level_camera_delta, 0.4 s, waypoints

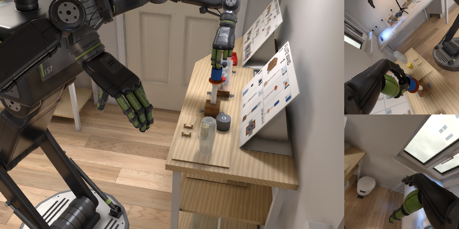R -90 420 580, 0 100 0, 91 0 -42, 96, tips 15 -12 123, 21 106 124, 4 106 125, -13 107 122, -28 104 102. L 190 589 1156, 1 100 0, 29 0 96, 19, tips 19 -30 124, 23 -62 125, 4 -65 125, -10 -43 56, -22 -42 51. Base. Camera 1623, 2 59 81, 100 -3 0

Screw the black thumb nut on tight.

R500500500500500500500 L500494501500500500516t499512500i500488500m501488500r500500501l501500501 B500500500
